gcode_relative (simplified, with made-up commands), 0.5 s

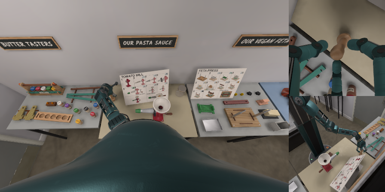R 583 278 114, 29 3 -96, -95 -9 -29, 41, tips 0 -27 153, 26 15 153, -26 15 153. Base. Camera 98 -1 901, 50 -1 -86, -2 -100 0

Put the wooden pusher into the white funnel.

G91 G1 X0.4 Y0.3 Z-4.0 A0.0 B0.0 C0.0 S20.1
M100 (thumb) 0.0 9.5 0.0
M100 (index) -7.3 -4.2 0.0
M100 (middle) 7.3 -4.2 0.0
